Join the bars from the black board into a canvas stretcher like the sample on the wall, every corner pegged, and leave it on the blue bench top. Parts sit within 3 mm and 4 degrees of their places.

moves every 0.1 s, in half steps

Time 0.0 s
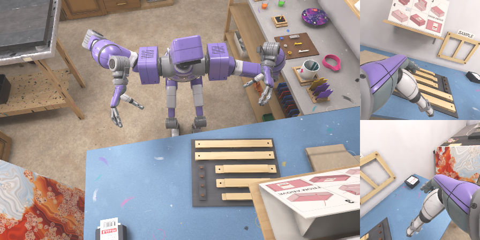C560 R434725389556565449425515436096t515488623i521606624m504606625r487607622e383711488 L572738423434564460453507588096t515512623i521394624m504394625r487393622e615778486

hold
Lm500502500
Li498500500m500519499r500511501
Li496500500m500544485r500542494
Li495500500m502555462r502563467
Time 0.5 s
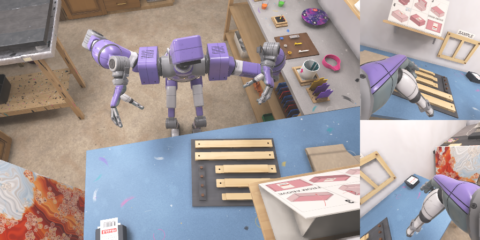C560 R434725389556565449425515436096t515488623i521606624m504606625r487607622e383711488 L572738423434564460453507588085t515512623i518395624m504429617r487424620e615778486

Lm502540457r503550448
Li498500500m502517470r502522456
Lr501502478
Lm500501494r500500492
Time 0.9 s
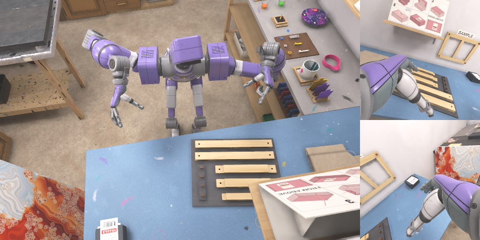C560 R434725389556565449425515436096t515488623i521606624m504606625r487607622e383711488 L572738423434564460453507588072t515512623i515395624m506457579r490460569e615778486

Lm500500495
Rm500498500 Lr500500498
Ri498500500m500481499r500489501
Ri496500500m500456485r500458494
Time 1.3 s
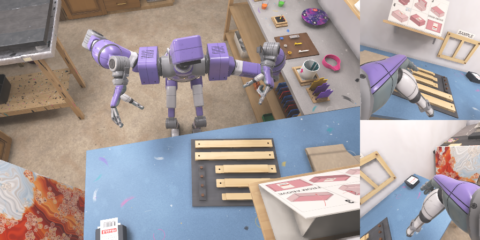C560 R434725389556565449425515436096t515488623i520606624m504593625r487599622e383711488 L572738423434564460453507588072t515512623i515394624m506456574r490460566e615778486

Ri495500500m502445462r502437467
Rm502460457r503450448
Ri498500500m502483470r502479458
Rr501496480
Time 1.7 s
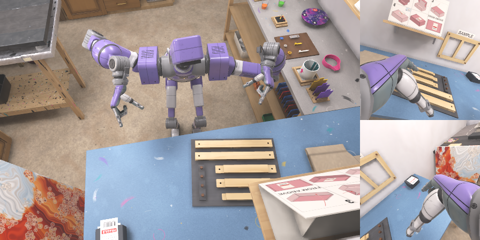C560 R434725389556565449425515436071t515488623i516605624m506544580r490540572e383711488 L572738423434564460453507588072t515512623i515394624m506456574r490460566e615778486

Rm500499494r500499493
Rm500500495r500500495
R500496500 L500496500
R501488502r500501498e500488503 L501488502e501488502
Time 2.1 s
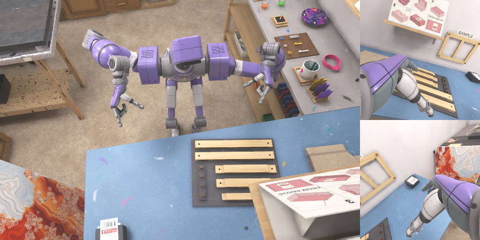C560 R434724389556565449425515436072t515488623i515605624m506544575r490540567e383711488 L572738423434564460453507588072t515512623i515394624m506456574r490460566e615778486

R500476503e502474506 L500478503e500478503
R500466503e502462506 L500468503e499468506
R498458501e502456506 L498458501e499458506
R500448500e505448506 L500448500e501446507
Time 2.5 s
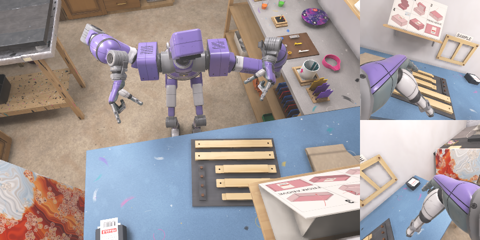C560 R434716390556565449425514436072t515488623i515606624m506544574r490540566e383703490 L572730423434564460453508588072t515512623i515394624m506456574r490460566e615771487

R500444500e508448507 L500444500e502444509
R500450500e506452505 L500450500e502448509
R500458500e504456505 L500458500e501458507
R500458500e502454506 L500458500497500500500e499458506
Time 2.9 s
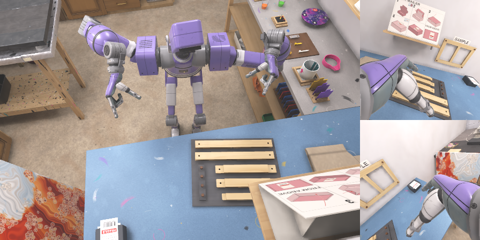C560 R434706390556565449425515436072t515488623i515606624m506544574r490540566e385693491 L572719423434564460453508588072t515512623i515394624m506457574r490460566e616760489

R500458500497500500500e502456506 L500458500e499458506
R500454500e505454506 L500454500e501454504
R500458500500500500500e505456504 L500458500e501456504
R500458500e504456502 L500458500e501454504
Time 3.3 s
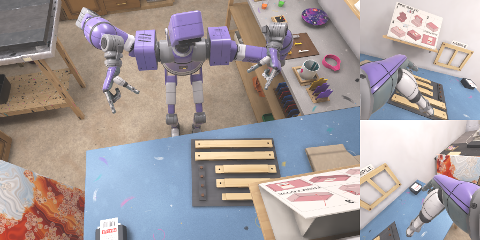C560 R434696390556565448425514436072t515488623i515606624m506544574r490540566e386684492 L572710423434563459454509588072t515512623i515394624m506456574r490460566e616751490

R500456500e504456502 L500456500e501454504
R500458500e504456505 L500458500e501456504
R500458500e504456505 L500458500e501456504
R500462500e502458503 L500462500e500460503
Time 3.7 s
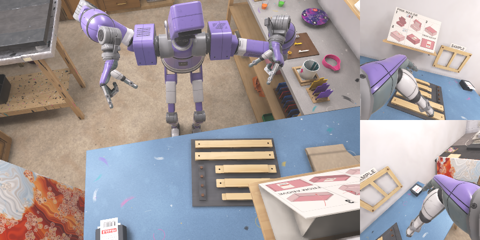C560 R434687390556565448425514436072t515488623i515606624m506544574r490540566e387674492 L572701423434563459453509588072t515512623i515394624m506457574r490460566e616741491

R500458500e504456505 L500458500e501456504
R500456500e504454505 L500458500e499456506
R500458500e504452505 L500458500e499456506
R500458500e504452505 L500458500e498456504
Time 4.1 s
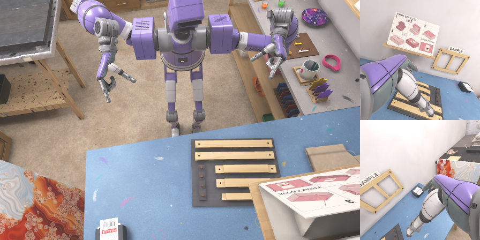C560 R434679390556565448425514436072t515488623i515606624m506544574r490540566e387665493 L571693423434563459454509588072t515512623i515394624m506457574r490460566e616732492

R500456500e505450506 L502456499e499452506
R500462500e504450505 L502462499e499458506
R500474497e502452503 L499474498e497470502
R499486496e501464502 L499484498503500500500e497482500
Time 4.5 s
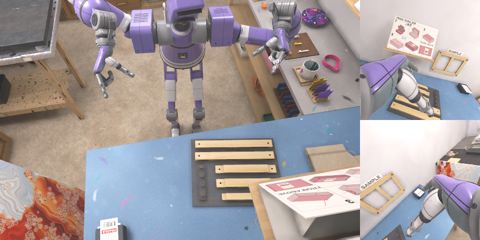C560 R434671389556565448425514436072t515488623i515606624m506544574r490540566e388655494 L571685423434563459454508588072t515512623i515394624m506457574r490460566e615724493

R499498496 L500494497
R500504497503500500500
L500500500
hold
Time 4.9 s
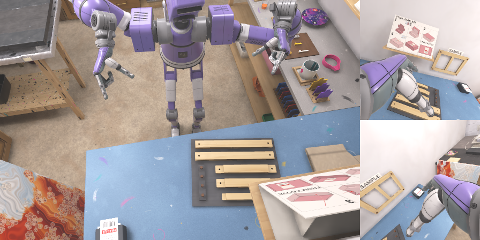C560 R434672389556565449425515436072t515488623i515606624m506544574r490540566e388652493 L572685423434564460454507588072t515512623i515394624m506457574r490460566e615723493

hold
R498494501t500503501i500498501 Lt500497501i500502501
R500492500t500508502i500492502 L500498500t500492502i500508502
Rt500511501i500488501 Lt500489501i500512501
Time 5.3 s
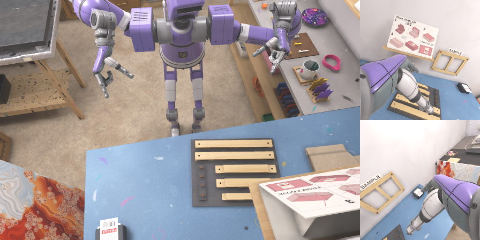C560 R434671389556565449425515436063t515493625i515598626m506544574r490540566e389652494 L572685423434564460453507588063t515507625i515402626m506457574r490460566e615723493

Rt500512500i500489500 Lt500488500i500511500
Rt500510500i500493499 Lt500490500i500507499
Rt500511500i500492500 Lt500489500i500508500
Rt500513500i500488500 Lt500487500i500512500
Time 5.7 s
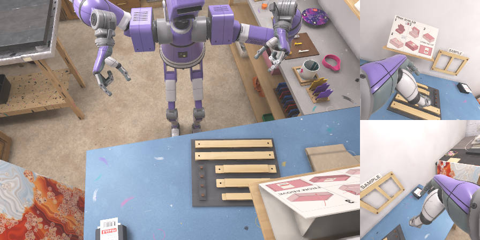C560 R434671389556565449425515436043t515507625i515587626m506544574r490540566e389652493 L572685423434564460453507588043t515493625i515413626m506457574r490460566e615723493

Rt500505500i500495500 Lt500495500i500505500
R501498502499500498500t501517498i501483498m500500497r500500498 Lt501483498i501517498m500500497r500500498
R503500500500498490500t500501500i500498500m501500500r501500500 Lt500499500i500502500m501500500r500501500
R508502501500494477500t499500500i500497500m500500501r500500501e483516501 Lt499500500i500503500m500500501r500500501
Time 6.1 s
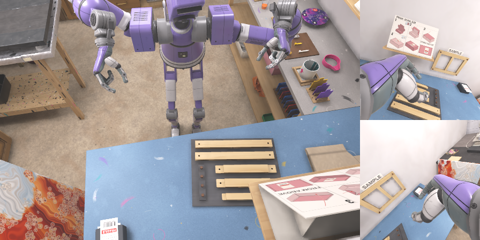C560 R435671389559563450426518435026t516518624i516575625m506544573r490540565e388653494 L572685423434564460453507588026t516482624i516425625m507457573r490460565e615723493

R513502500499492463500t499496500i499505500r500500501 Lt499504500i499495500r500500501
R516496501498490446500i499502500e465538504 Lt500501500i499498500
R517488499499488430500e458550502
R513476500496486414500e451564503
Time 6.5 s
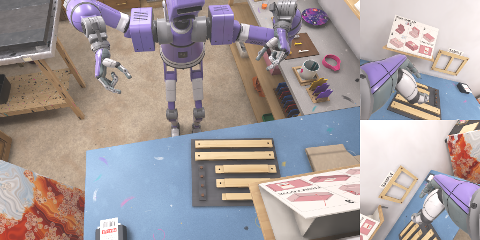C560 R439668389584531454445545430030t515516624i515578625m506544574r490540566e381660494 L572685423434564460453507588031t515485624i515422625m506456574r490460566e615723493

R499462498494490401500e446580499
R477448493494494391500e448590498
R447442488495500377500e448604495
R412450478499508369500e454614493
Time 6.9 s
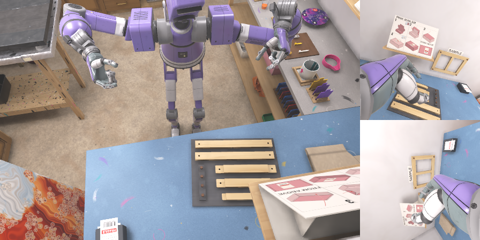C560 R432655388579457456495567426030t515516624i515578625m506544574r490540566e371678494 L572685423434564460453507588031t515485624i515422625m506456574r490460566e615723493

R379474468503514364500e463620491
R352512456511520362500
R338560449523526363500
R342616443534528362500
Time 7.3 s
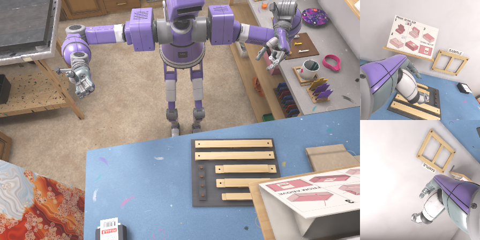C560 R398659378502418443546552428030t515516624i515578625m506544574r490540566e365704491 L572685423434564460453507588031t515485624i515422625m506456574r490460566e615723493

R371664446542528371500e509628475
R409706452553526380500e519626475
R454738460563520385500e529618472
R493744475566516390500e534602476
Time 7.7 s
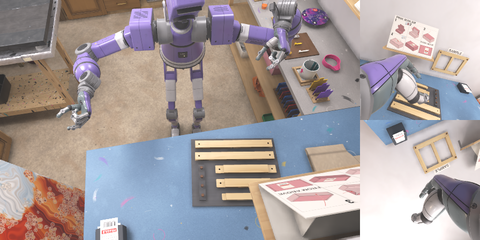C560 R379704368439472426569528433030t515516624i515578625m506544574r490540566e368729486 L572685423434564460453507588031t515485624i515422625m506456574r490460566e615723493

R520740490565516391500e537588476
R536720505561520396500e536570477
R546686517555522411500e531554481
R550642525546520429500e528542483
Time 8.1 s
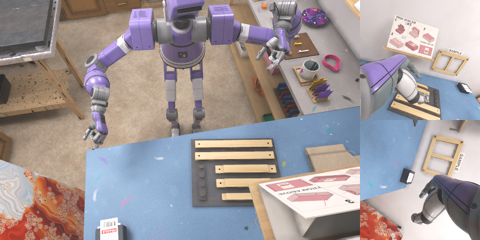C560 R387750370437547439571504430030t515516624i515578625m506544574r490540566e375745482 L572685423434564460453507588031t515485624i515422625m506456574r490460566e615723493

R550610525538516445500e523532487
R538572519527512463500e515520491
R521540511517506479500
R509514505
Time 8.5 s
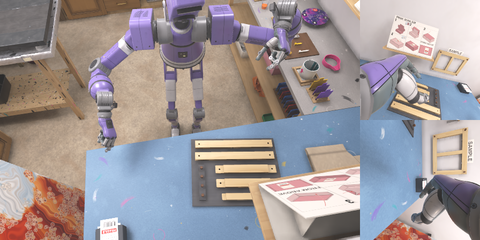C560 R394765374447571453566500425030t515516624i515578625m506544574r490540566e379750480 L572685423434564460453507588031t515485624i515422625m506456574r490460566e615723493

hold
R500500500500500500500
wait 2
L502504496
L505512486502498499500
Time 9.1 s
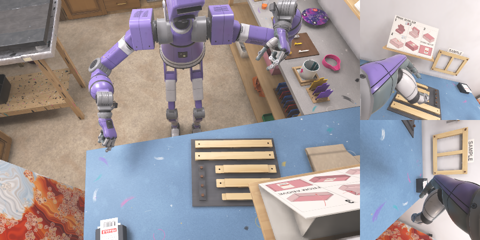C560 R394765374447571453566500425030t515516624i515578625m506544574r490540566e379750480 L572685422434564460453507588031t515485624i515422625m506456574r490460566e615723493

L510524474503496498500
L515538461506494498500e497516492
L519554447508494497500e495524486
L522572437509494493500e492528486
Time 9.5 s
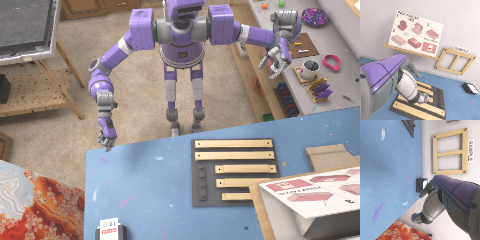C560 R394765374447571453566500425030t515516624i515578625m506544574r490540566e379750480 L575693414437567460451505587031t515485624i515422625m506456574r490460566e614726491

L523590432513492490500e490532487
L522612427515492486500e488534484
L518634425516494482500e486542485
L513654429518496478500e483546485
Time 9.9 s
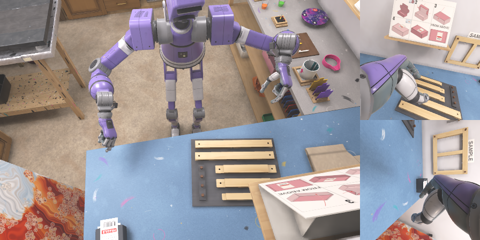C560 R394765374447571453566500425030t515516624i515578625m506544574r490540566e379750480 L579716400445576465447501585031t515485624i515422625m506456574r490460566e612733488

L504672436519498472500e479550486
L495686448521504468500e475552487
L485694464522510463500e473554488
L473702478521518456500e465562487
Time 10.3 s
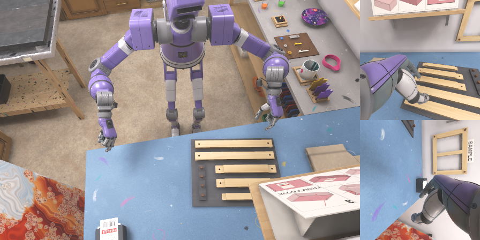C560 R394765374447571453566500425030t515516624i515578625m506544574r490540566e379750480 L579754389463590479450499586031t515485624i515422625m506456574r490460566e607743486

L464692490519524447500e454572483
L462652494515530438500e440578476
L461606492512532435500e429580471
L461568490512530437500e421574467
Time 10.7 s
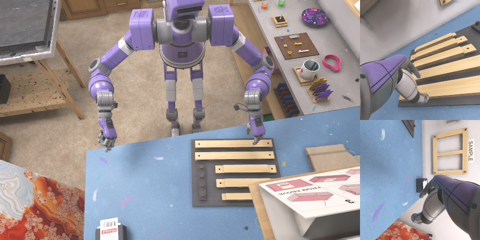C560 R394765374447571453566500425030t515516624i515578625m506544574r490540566e379750480 L573787388501600494469506595031t515485624i515422625m506456574r490460566e595759481

L459542489510526441500e419564467
L453528491511524443500e415560470
L449514494511520446500e415550472
L452502497510518451500e420540476
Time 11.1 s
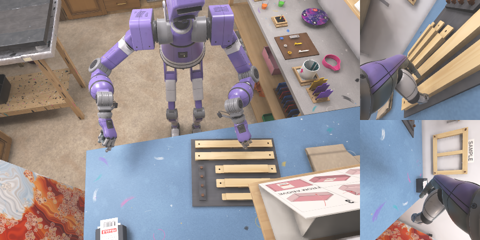C560 R394765374447571453566500425030t515516624i515578625m506544574r490540566e379750480 L566793386539592498489507599031t515485624i515422625m506456574r490460566e578771475

L453494498510514457500e427532478
L457488500510510464500e434526480
L461484502507508469500e442518484
L467484503506506475500e454514490
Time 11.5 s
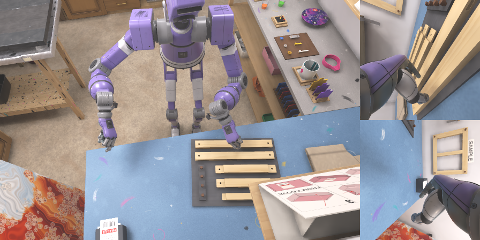C560 R394765374447571453566500425030t515516624i515578625m506544574r490540566e379750480 L558790386562578499499502600031t515485624i515422625m506456574r490460566e565776471

L474488502504506482500e464510493
L483490501504504489500e475506494
L491494502502500493500
L496498501500500497500
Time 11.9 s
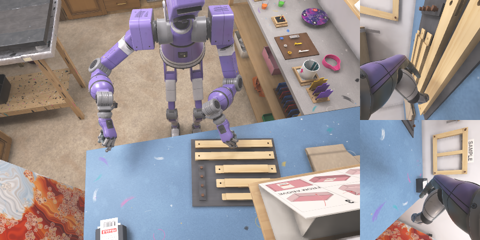C560 R394765374447571453566500425030t515516624i515578625m506544574r490540566e379750480 L554788387569572499501500600031t515485624i515422625m506456574r490460566e559778470

L500500500
hold
hold
R522500503500492500500 L514484499500508500500
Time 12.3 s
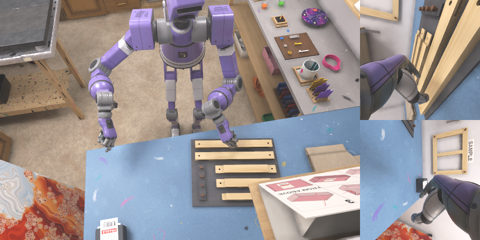C560 R394765374447571453566500425030t515516624i515578625m506544574r490540566e379750480 L554788387570572499502500600031t515485624i515422625m506456574r490460566e559778470

R549500505500482500500 L528468496500516500500
R579498507500472500500 L546452494500526500500
R597498508500466500500 L559444492500532500500
R606500509502462499500 L569442492500536500500
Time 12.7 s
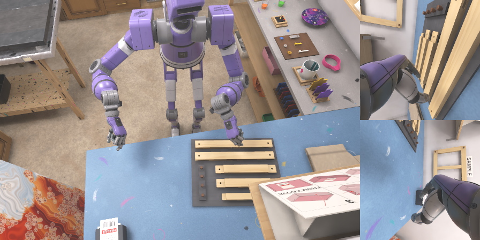C560 R409765375456571445579500438030t515516624i515578625m506544574r490540566e380751478 L562779385569571487519500598031t515485624i515422625m506456574r490460566e570774472

R604500510502462499500 L571446490500534500500
R603502511502460499500 L575452489500534500500
R607502510502460499500 L581456487500536500500
R601502510500462500500 L583468486500536500500
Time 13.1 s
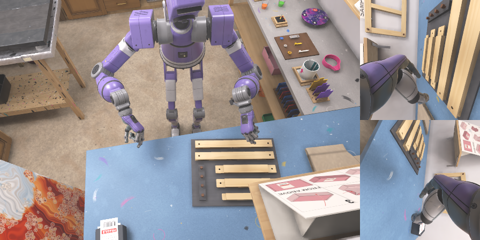C560 R432765376473571435593501462030t515516624i515578625m506544574r490540566e383752472 L578769382564571470543499590031t515485624i515422625m506456574r490460566e586766477

R604502510499460498500e533518464 L586472486498534501500
R604502513500460497500 L573484489498528501500
R605504514502460499500 L557490491498522501500
R602506517502462499500 L532498495500512500500
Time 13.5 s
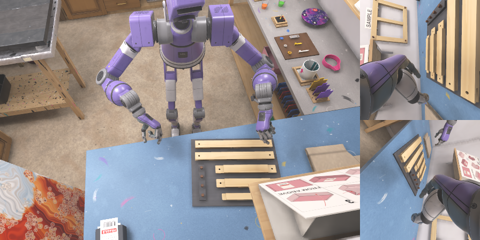C560 R454765378492571430599500490030t515516624i515578625m506544574r490540566e390756464 L592764379556571457561500580031t515485624i515422625m506456574r490460566e598757483

R602508520502462499500
R601510523502460499500
R601512525502460499500
R597514531500462500500
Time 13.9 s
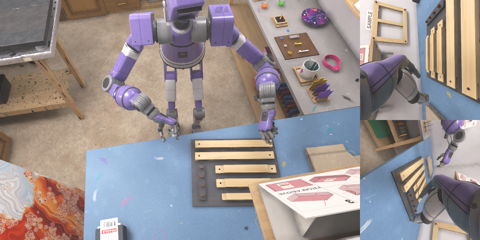C560 R476767383512572432598500518030t515516624i515578625m506544574r490540566e399758456 L594764379555571457562500579031t515485624i515422625m506456574r490460566e599756484

R598516535500462500500
R595518537500462500500
R595522540502460499500
R593524544502460499500
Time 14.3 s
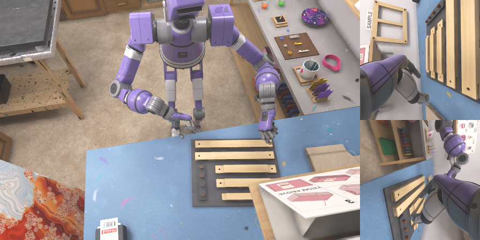C560 R497771390530572438590500544030t515516624i515578625m506544574r490540566e409760450 L594764379555571457562500579031t515485624i515422625m506456574r490460566e599756484

R591524546500462500500
R591524548500462500500
R587524546500462500500
R588526548502460499500
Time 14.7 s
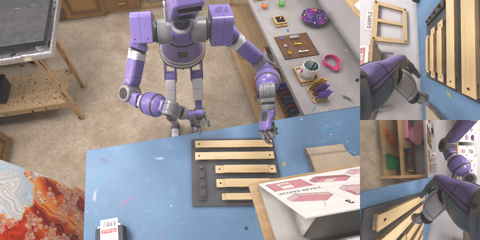C560 R517777400546572449574500567030t515516624i515578625m506544574r490540566e421762446 L594764379555571457562500579031t515485624i515422625m506456574r490460566e599756484

R588526548502462499500
R589528550500462500500
R588528551500462500500
R589528550500460500500
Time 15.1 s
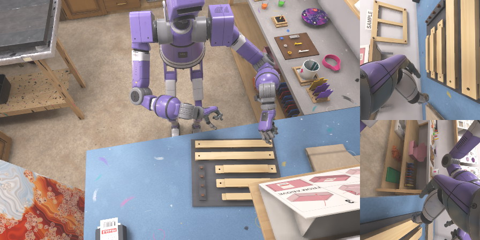C560 R536782411559572463553500585030t515516624i515578625m506544574r490540566e437762442 L594764379555571457562500579031t515485624i515422625m506456574r490460566e599756484

R587528549500462500500
R573522542499468498500
R556516533500476500500
R529508515500488500500
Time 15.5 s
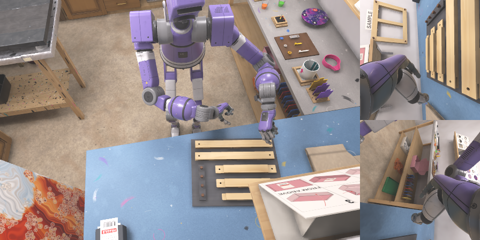C560 R552787420566572478531500595030t515516624i515578625m506544574r490540566e453760441 L594765379555571457562500579031t515485624i515422625m506456574r490460566e599756484

R508502504e506492495
hold
R497500500500500500500
hold
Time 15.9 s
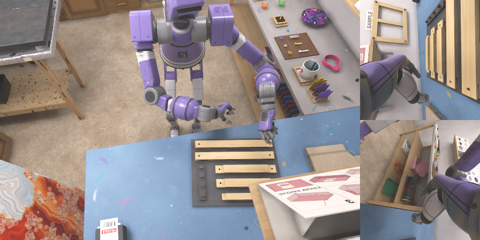C560 R553787420566572479530500595030t515516624i515578625m506544574r490540566e453759440 L594764379555571457562500579031t515485624i515422625m506456574r490460566e599756484

B506496504
B515490512
B527483521
B537478529
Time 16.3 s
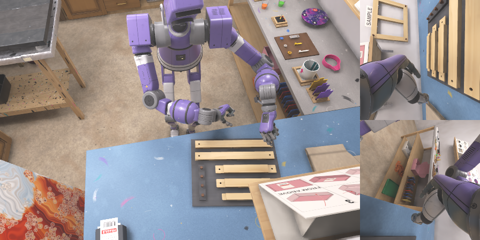C560 R552787416567572482526500597030t515516624i515578625m506544574r490540566e452760434 L595764376557571459559500581031t515485624i515422625m506456574r490460566e597756482

B546472535
B551469539
B555467542
B556467543
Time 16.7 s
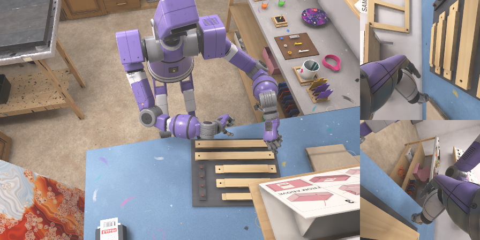C560 R551787401569572490515500599030t515516624i515578625m506544574r490540566e450759409 L598764367561571466549500587031t515485624i515422625m506456574r490460566e588756473

B553469541
B549471538
B542475532
B533480526
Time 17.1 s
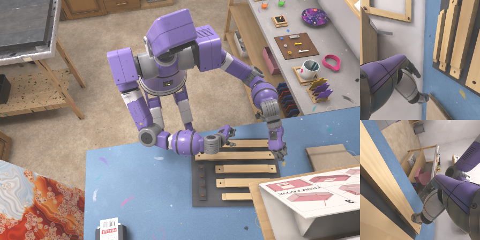C560 R552787388569572497504500600030t515516624i515578625m506544574r490540566e451759384 L602765358565571472540500592031t515485624i515422625m506456574r490460566e581756462

B522486518
B510493509
hold
hold
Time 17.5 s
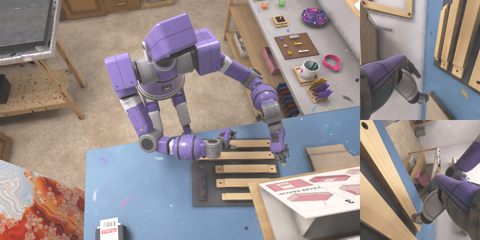C560 R553787386569572499502500600030t515516624i515578625m506544574r490540566e452759376 L603764357565571474537500593031t515485624i515422625m506456574r490460566e579756459

R501500502
hold
hold
hold
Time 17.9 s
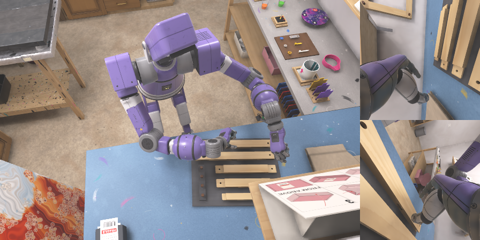C560 R553787386569572499502500600030t515516624i515578625m506544574r490540566e452759377 L603765357565571474537500593031t515485624i515422625m506456574r490460566e579756460

R499512506e496498495
R500524510e495496494
R501532507e496502498
R501534507e499506506
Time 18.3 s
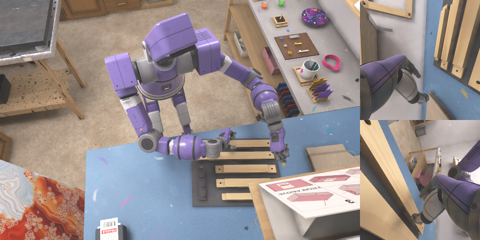C560 R553792387569572499502500600030t515516624i515578625m506544574r490540566e451759376 L603765357565571474537500593031t515485624i515422625m506456574r490460566e579756460

R499538506500498500500e498504504
R500536503e499498498
R498528501e499500498
R500516503e498502501
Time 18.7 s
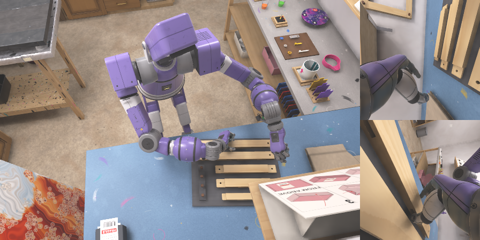C560 R553799388569572499501500600030t515516624i515578625m506544574r490540566e451760376 L603765357565571474537500593031t515485624i515422625m506456574r490460566e579756460

R500508503
R501506502t500503500i500497500
R500504500t500505500i500495500
Ri500495500
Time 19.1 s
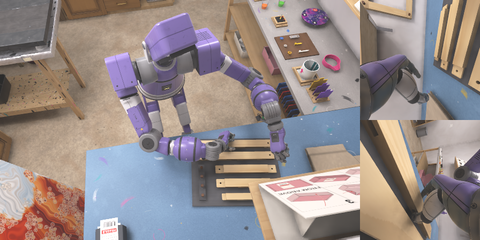C560 R553800388569572499501500600026t515518624i515575625m506544574r490540566e451760377 L603765357565571474537500593031t515485624i515422625m506456574r490460566e579756459

Rt500499500i500495500
Ri500495500
Ri500495500
Rt501500500i500499500
Rt501507500i501494499m500500499r500500499
